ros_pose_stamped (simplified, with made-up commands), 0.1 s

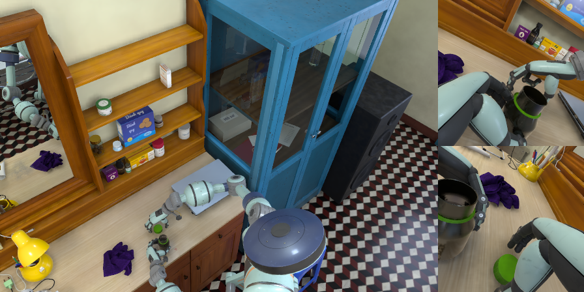R 550 -349 28, -1 0 -100, 94 34 -1, 68, tips 15 5 124, 24 88 126, 7 88 125, -10 40 66. L 509 -249 45, -37 -80 -47, -90 43 0, 50, tips 15 -12 125, 24 -76 126, 6 -76 125, -11 -42 56. Camera 249 665 1744, 1 -69 -72, -100 -7 5
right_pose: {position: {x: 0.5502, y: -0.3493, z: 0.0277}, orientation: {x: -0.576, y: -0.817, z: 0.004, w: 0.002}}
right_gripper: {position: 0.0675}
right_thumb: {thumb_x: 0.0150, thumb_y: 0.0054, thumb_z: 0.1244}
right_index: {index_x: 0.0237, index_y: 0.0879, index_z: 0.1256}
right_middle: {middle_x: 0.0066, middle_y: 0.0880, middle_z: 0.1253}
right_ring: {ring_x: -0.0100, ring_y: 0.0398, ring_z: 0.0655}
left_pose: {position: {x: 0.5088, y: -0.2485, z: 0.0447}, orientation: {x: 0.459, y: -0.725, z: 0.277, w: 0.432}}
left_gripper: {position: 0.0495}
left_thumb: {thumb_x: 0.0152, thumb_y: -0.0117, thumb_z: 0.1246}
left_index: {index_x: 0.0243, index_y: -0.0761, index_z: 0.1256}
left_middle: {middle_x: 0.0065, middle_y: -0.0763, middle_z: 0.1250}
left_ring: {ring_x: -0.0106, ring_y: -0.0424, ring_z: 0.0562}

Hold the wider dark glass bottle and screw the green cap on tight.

right_pose: {position: {x: 0.5502, y: -0.3496, z: 0.0167}, orientation: {x: -0.577, y: -0.817, z: 0.004, w: 0.002}}
right_gripper: {position: 0.0680}
right_thumb: {thumb_x: 0.0151, thumb_y: 0.0054, thumb_z: 0.1244}
right_index: {index_x: 0.0236, index_y: 0.0881, index_z: 0.1256}
right_ring: {ring_x: -0.0101, ring_y: 0.0398, ring_z: 0.0656}
left_pose: {position: {x: 0.5090, y: -0.2483, z: 0.0447}, orientation: {x: 0.459, y: -0.725, z: 0.276, w: 0.432}}
left_gripper: {position: 0.0349}
left_thumb: {thumb_x: 0.0188, thumb_y: -0.0553, thumb_z: 0.1115}
left_index: {index_x: 0.0216, index_y: -0.0523, index_z: 0.1196}
left_middle: {middle_x: 0.0052, middle_y: -0.0556, middle_z: 0.1187}
left_ring: {ring_x: -0.0106, ring_y: -0.0424, ring_z: 0.0561}
